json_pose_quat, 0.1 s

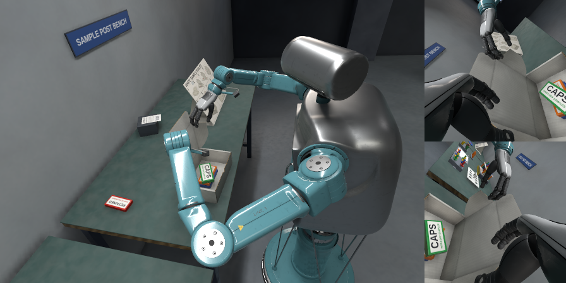R 543 -111 1035, 24 10 -96, 42 88 20, 60, tips 15 9 124, 21 82 125, 4 84 125. L 542 122 1036, 25 -11 -96, -43 88 -21, 52, tips 15 -13 124, 21 -81 126, 4 -80 125. Base. Camera 164 693 1604, 31 -73 -61, -94 -32 -10
{"right": {"position": [0.543, -0.111, 1.035], "rotation": [0.107, 0.228, 0.964, 0.079], "gripper": 0.060, "thumb": [0.015, 0.009, 0.124], "index": [0.021, 0.082, 0.125], "middle": [0.004, 0.084, 0.125]}, "left": {"position": [0.542, 0.122, 1.036], "rotation": [0.109, -0.232, 0.963, -0.082], "gripper": 0.052, "thumb": [0.015, -0.013, 0.124], "index": [0.021, -0.081, 0.126], "middle": [0.004, -0.080, 0.125]}, "base": [0.000, 0.000, 0.000]}

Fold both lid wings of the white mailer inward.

{"right": {"position": [0.547, -0.143, 1.044], "rotation": [0.025, 0.248, 0.961, 0.123], "gripper": 0.068, "thumb": [0.015, 0.005, 0.124], "index": [0.021, 0.088, 0.125], "middle": [0.004, 0.089, 0.125]}, "left": {"position": [0.547, 0.153, 1.045], "rotation": [0.027, -0.253, 0.959, -0.125], "gripper": 0.069, "thumb": [0.015, -0.005, 0.124], "index": [0.021, -0.087, 0.126], "middle": [0.004, -0.088, 0.125]}}
